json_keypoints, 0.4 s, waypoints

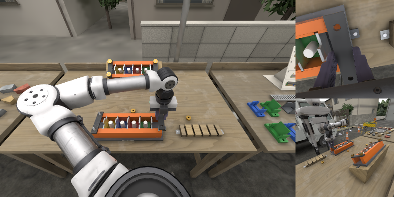R 586 -64 109, -1 0 -100, 0 -100 0, 27. Base. Head 0 45. Camera 251 0 571, 71 0 -71, 0 -100 0
{"arm": {"points": [586.6, -64.6, 228.7, 585.5, -40.4, 108.8, 585.6, -87.8, 108.6]}, "base": [0.0, 0.0, 0.000], "head": [0.000, 0.786]}

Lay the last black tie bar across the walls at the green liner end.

{"arm": {"points": [586.7, -57.2, 228.1, 585.6, -38.5, 108.2, 585.7, -74.9, 108.0]}, "base": [0.0, 0.1, 0.000]}
